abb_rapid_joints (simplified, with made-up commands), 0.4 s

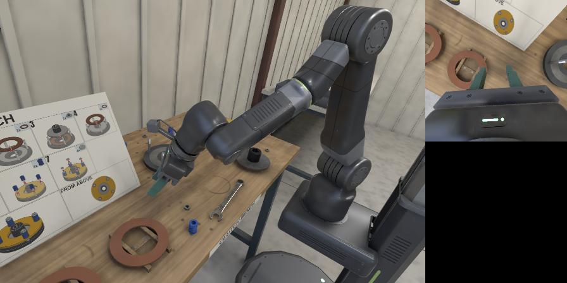R joints -63 34 88 -28 37 -133, 431 464 113, 43 22 -88, 57 -82 7, 46. Torso joints 411. Base. Camera 71 816 536, 45 -75 -49, -81 -57 13
MoveAbsJ [-63.0,33.8,88.1,-27.9,37.3,-133.4], v10, fine, tool0;
g_MoveTo 45.6;
Set_torso [410.8];
Set_base [0.0,0.0,0.0];

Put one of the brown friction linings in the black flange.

MoveAbsJ [-63.3,39.4,80.4,-14.9,37.4,-149.5], v150, fine, tool0;
Set_base [0.1,0.0,0.0];
